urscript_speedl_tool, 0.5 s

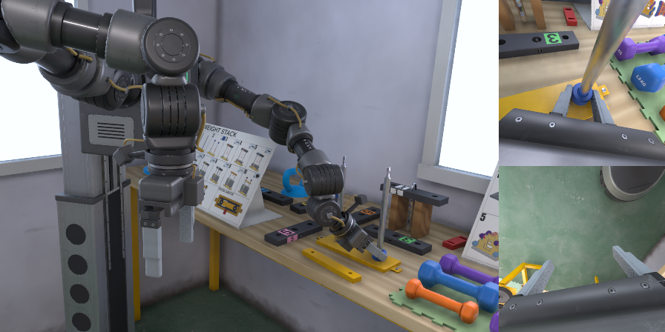R -105 293 627, 0 100 0, 24 0 97, 110. L 361 518 1129, 78 61 15, 19 0 -98, 35. Base. Camera 1308, 1 25 97, 100 -3 0

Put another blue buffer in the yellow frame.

speedl(in_tool([0.000, 0.000, 0.000, 0.00, 0.00, 0.00]), a=5) # right
rq_move(0) # right
speedl(in_tool([0.000, 0.000, -0.002, 0.00, 0.00, 0.00]), a=5) # left
rq_move(135) # left
set_base([0.000, 0.000, 0.000])
